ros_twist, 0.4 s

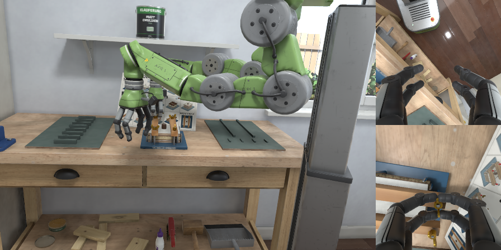R 611 -310 965, 0 0 -100, 58 -82 0, 0, tips 19 -8 130, 18 7 130, -18 8 131, -18 -7 130. L 482 126 1024, 0 -1 -100, 25 97 -1, 60, tips 18 38 147, 18 -38 147, -18 -38 146, -18 38 146. Base. Camera 20 953 1323, 30 -91 -27, -94 -33 6

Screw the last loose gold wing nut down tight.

right_twist: {linear: {x: 0.000, y: 0.000, z: 0.000}, angular: {x: 0.00, y: 0.00, z: -0.79}}
right_gripper: {position: 0.000}
right_thumb: {thumb_x: 0.000, thumb_y: 0.000, thumb_z: 0.000}
right_index: {index_x: 0.000, index_y: 0.000, index_z: 0.000}
right_middle: {middle_x: 0.000, middle_y: 0.000, middle_z: 0.000}
right_ring: {ring_x: 0.000, ring_y: 0.000, ring_z: 0.000}
left_twist: {linear: {x: 0.000, y: 0.000, z: 0.000}, angular: {x: 0.00, y: 0.00, z: 0.00}}
left_gripper: {position: 0.060}
left_thumb: {thumb_x: 0.000, thumb_y: 0.000, thumb_z: 0.000}
left_index: {index_x: 0.000, index_y: 0.000, index_z: 0.000}
left_middle: {middle_x: 0.000, middle_y: 0.000, middle_z: 0.000}
left_ring: {ring_x: 0.000, ring_y: 0.000, ring_z: 0.000}
cmd_vel: {linear: {x: 0.000, y: 0.000}, angular: {z: 0.000}}
